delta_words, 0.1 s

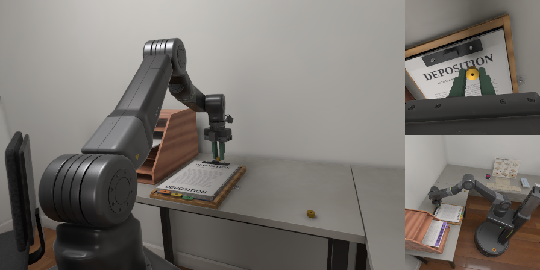R 48 349 1066, 0 100 -1, 80 -1 -60, 22. Base. Camera 1209, -1 23 97, 100 6 0

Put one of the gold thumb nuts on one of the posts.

R left 36 down 4 away 31 ccw 9 close 5
